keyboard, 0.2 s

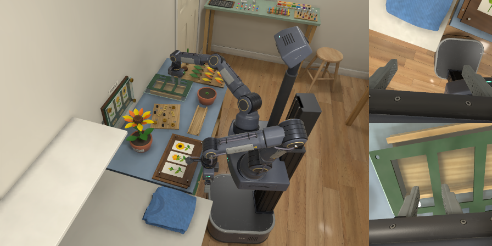R -34 1255 1624, 0 100 0, -93 0 37, 36. L 125 1081 687, 0 100 0, 4 0 100, 110. Base. Camera 1335, 2 72 69, 100 -2 0

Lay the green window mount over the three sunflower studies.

R> a1 w21 q2
